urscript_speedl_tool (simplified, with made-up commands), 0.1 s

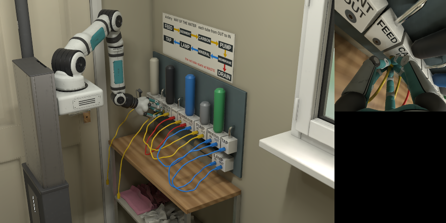R -49 954 2325, 82 46 35, 39 0 -92, 9, tips 0 -10 145, 13 -4 146, 8 11 146, -8 11 145, -12 -4 146. Base. Camera 1956, 0 38 93, 100 1 0

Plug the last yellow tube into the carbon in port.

speedl(in_tool([0.010, 0.000, 0.017, 0.00, 0.00, 0.00]), a=5)
rq_move(206)
set_thumb([0.000, 0.000, 0.000])
set_index([0.000, 0.000, 0.000])
set_middle([0.000, 0.000, 0.000])
set_ring([0.000, 0.000, 0.000])
set_little([0.000, 0.000, 0.000])
set_base([0.000, 0.000, 0.00])
